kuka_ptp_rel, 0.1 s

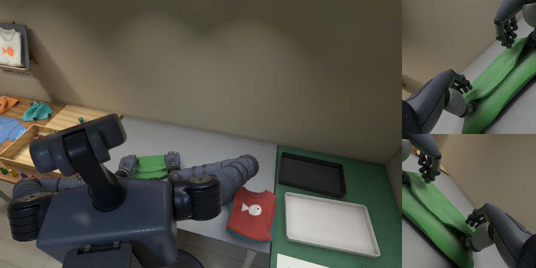R joints 51 41 -100 115 -21 -71 93, 497 -103 33, 47 -1 -88, 87 20 46, 32, tips 15 24 124, 21 70 126, 4 70 125, -13 70 122, -28 73 109. L joints 50 39 -98 114 -21 -69 90, 500 82 32, 47 0 -88, -85 26 -46, 32, tips 15 -24 124, 21 -70 125, 4 -70 125, -13 -70 121, -27 -72 109. Torso joints 707. Base. Camera -252 -196 1020, 69 -7 -72, -11 -99 -2

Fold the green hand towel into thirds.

R: GRIP(32.2)
L: PTP_REL {A1 0.12, A2 0.04, A3 0.09, A4 0.05, A5 0.54, A6 0.14, A7 -0.14}
L: GRIP(32.3)
